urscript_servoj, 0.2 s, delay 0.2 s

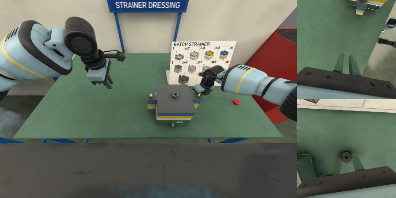R joints 97 43 -101 73 -93 69 14, 560 -339 17, 0 0 -100, 29 -96 0, 33. L joints 104 42 -74 114 83 -99 -19, 465 174 245, 15 -1 -99, -99 -1 -15, 16. Torso joints 462. Base. Head 0 54. Camera 151 0 569, 58 0 -81, 0 -100 0
servoj([1.6894, 0.7590, -1.7551, 1.2666, -1.6274, 1.1963, 0.2431]) # right
rq_move(180) # right
servoj([1.8128, 0.7245, -1.2938, 1.9857, 1.4444, -1.7359, -0.3372]) # left
rq_move(218) # left
set_torso([0.462])
set_base([0.000, 0.000, 0.0000])
set_head([-0.0014, 0.9505])

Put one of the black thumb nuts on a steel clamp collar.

servoj([1.7784, 0.7960, -1.7695, 1.3403, -1.5948, 1.2586, 0.2675]) # right
rq_move(255) # right
set_head([-0.0029, 0.9500])
